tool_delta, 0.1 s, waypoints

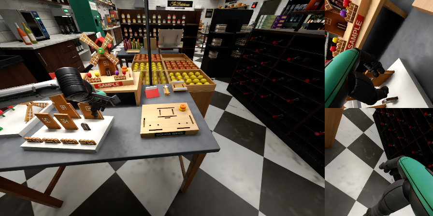R 470 153 150, 0 100 1, 56 -1 83, 96, tips 15 -12 123, 21 106 124, 4 106 125, -13 107 122, -28 104 102. L -276 315 356, -36 93 2, -4 1 -100, 27, tips 15 -25 124, 24 -67 125, 7 -67 125, -10 -40 66, -21 -39 59. Base. Head -4 30. Camera 446, 1 63 77, 100 -1 0

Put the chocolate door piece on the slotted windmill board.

R499500500500500500500 L462513533500497501501t500500501i500499500m500498500r500500500l500500500 B500500500
